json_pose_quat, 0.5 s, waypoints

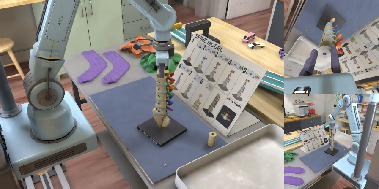R 475 -72 310, 0 0 -100, 53 85 0, 38. Base. Camera -48 -874 871, 39 72 -58, 87 -49 -2
{"arm": {"position": [0.475, -0.072, 0.310], "rotation": [0.001, -0.274, -0.962, -0.002], "gripper": 0.038}, "base": [0.000, 0.000, 0.000]}

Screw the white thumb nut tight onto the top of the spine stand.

{"arm": {"position": [0.459, -0.071, 0.310], "rotation": [0.002, 0.225, -0.974, -0.001]}}
